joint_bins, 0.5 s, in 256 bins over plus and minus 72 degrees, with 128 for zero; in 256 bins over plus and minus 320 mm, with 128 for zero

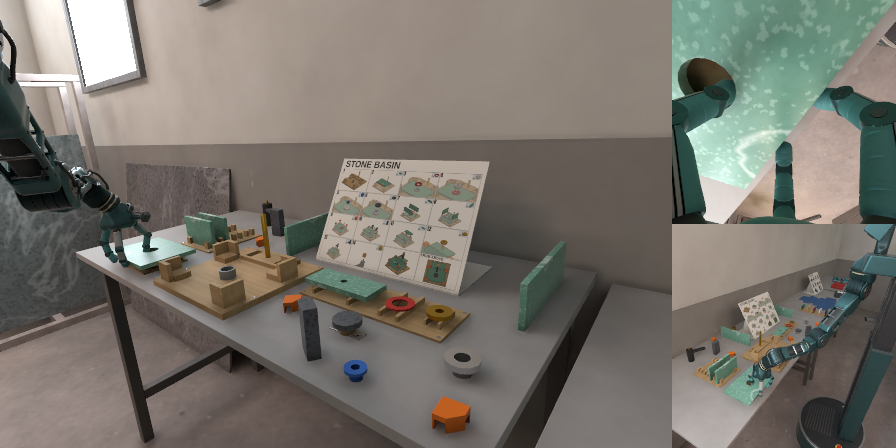R joints -58 41 51 -38 -75 -112, 430 426 36, 2 0 -100, -99 11 -2, 72, tips 0 -53 153, 32 19 153, -37 21 152. Torso joints 690. Base. Camera -74 -698 383, 78 57 -26, 58 -81 -7

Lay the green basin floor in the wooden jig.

128 127 129 128 127 128 36 128 150 118 110 118 115 148 116 115 128 128 128 128
